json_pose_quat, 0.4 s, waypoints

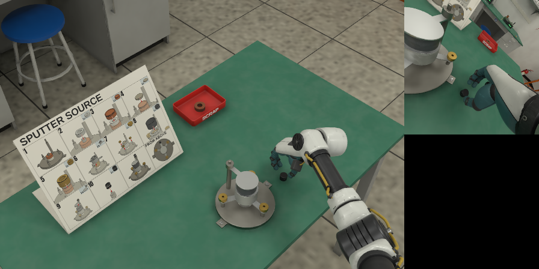R 522 -593 41, 0 0 -100, 100 1 0, 31, tips 15 24 125, 24 70 126, 6 70 126, -10 40 66, -21 39 60. Base. Camera 35 178 1166, 50 -45 -74, -68 -73 -1
{"arm": {"position": [0.522, -0.593, 0.041], "rotation": [0.000, 0.703, 0.711, -0.001], "gripper": 0.031, "thumb": [0.015, 0.024, 0.125], "index": [0.024, 0.070, 0.126], "middle": [0.006, 0.070, 0.126], "ring": [-0.010, 0.040, 0.066], "little": [-0.021, 0.039, 0.060]}, "base": [0.000, 0.000, 0.000]}

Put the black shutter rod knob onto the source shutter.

{"arm": {"position": [0.521, -0.593, 0.039], "thumb": [0.015, 0.025, 0.124], "index": [0.024, 0.071, 0.126], "middle": [0.006, 0.071, 0.126], "little": [-0.022, 0.039, 0.058]}}
